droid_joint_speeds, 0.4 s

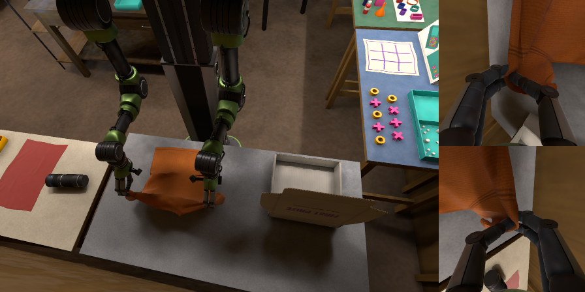R joints -6 -8 111 0 -103 6, 499 -188 952, 64 0 -77, 77 0 64, 0, tips 0 -4 141, 12 6 145, -12 7 145. L joints -6 -7 110 0 -103 6, 500 184 952, 64 0 -77, -77 0 -64, 0, tips 0 3 140, 12 -6 144, -12 -5 144. Torso joints 763. Base. Camera 742 346 1943, -45 -15 -88, -15 98 -9

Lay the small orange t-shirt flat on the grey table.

[0.03, 0.40, -0.63, 0.02, -0.01, -0.03, 1.00, 0.000, 0.000, 0.000, 0.000, 0.000, 0.000, 0.000, 0.000, 0.000, 0.04, 0.40, -0.63, 0.03, 0.00, -0.04, 1.00, 0.000, 0.000, 0.000, 0.000, 0.000, 0.000, 0.000, 0.000, 0.000, 0.000, 0.000, 0.000, 0.000]
